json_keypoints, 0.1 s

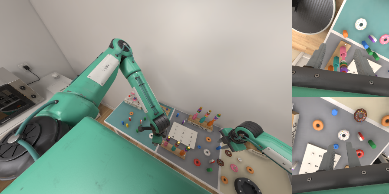R 506 -277 152, 0 0 -100, -82 -57 0, 25. L 337 83 173, 1 -1 -100, 95 31 0, 60. Base. Camera 124 37 790, 58 33 -75, 49 -87 0
{"right": {"points": [505.9, -277.3, 271.5, 524.7, -264.5, 151.6, 487.7, -290.4, 151.5]}, "left": {"points": [335.9, 83.7, 293.0, 374.5, 95.4, 173.2, 298.6, 70.7, 172.9]}, "base": [0.0, 0.0, 0.000]}

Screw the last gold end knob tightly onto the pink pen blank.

{"right": {"points": [506.2, -276.7, 271.8, 525.1, -263.9, 151.8, 488.1, -289.8, 151.8]}, "left": {"points": [326.9, 97.1, 279.4, 365.6, 108.8, 159.6, 289.6, 84.5, 159.2]}}
